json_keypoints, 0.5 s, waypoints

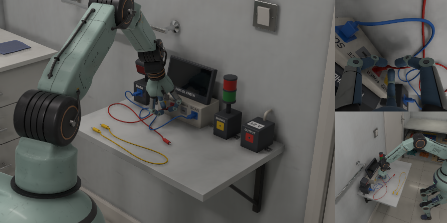R 639 62 821, 26 -9 -96, -24 96 -15, 19, tips 0 -18 133, 15 9 132, -16 9 132. Base. Camera -916 -806 1666, 79 44 -43, 49 -87 1
{"arm": {"points": [607.5, 72.0, 936.2, 643.7, 42.8, 823.9, 634.4, 80.6, 817.9], "thumb": [0.0, -17.7, 132.5], "index": [14.9, 8.6, 132.4], "middle": [-15.5, 9.4, 132.5]}, "base": [0.0, 0.0, 0.000]}

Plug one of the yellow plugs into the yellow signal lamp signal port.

{"arm": {"points": [580.1, 78.7, 965.9, 616.1, 50.2, 853.3, 606.9, 88.3, 847.6], "thumb": [0.0, -17.2, 132.6], "index": [15.7, 9.0, 132.6], "middle": [-15.3, 8.6, 132.4]}, "base": [0.3, 0.0, 0.000]}
